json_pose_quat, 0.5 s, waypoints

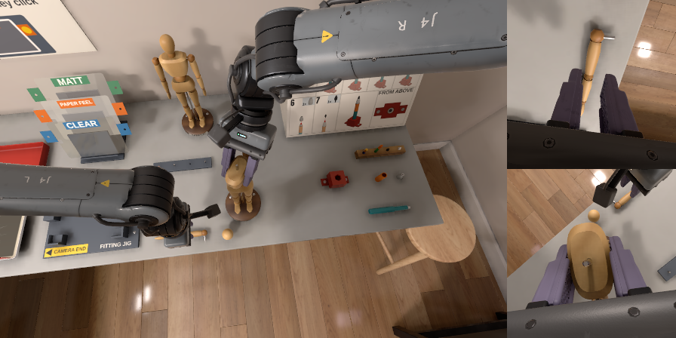R 392 8 1058, -44 26 -86, 51 86 0, 38. L 318 160 866, 0 4 -100, -100 -1 -1, 22. Base. Camera 216 -6 1531, 36 -4 -93, -11 -99 0
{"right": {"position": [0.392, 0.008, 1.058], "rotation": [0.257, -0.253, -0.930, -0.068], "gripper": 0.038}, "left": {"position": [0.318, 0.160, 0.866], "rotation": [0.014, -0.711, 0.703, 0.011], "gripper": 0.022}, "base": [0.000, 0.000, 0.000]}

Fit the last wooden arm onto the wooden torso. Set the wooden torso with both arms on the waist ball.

{"right": {"position": [0.392, 0.008, 1.061], "rotation": [0.252, -0.308, -0.914, -0.082], "gripper": 0.001}, "left": {"position": [0.316, 0.179, 0.827], "rotation": [0.014, -0.708, 0.706, 0.011], "gripper": 0.034}}
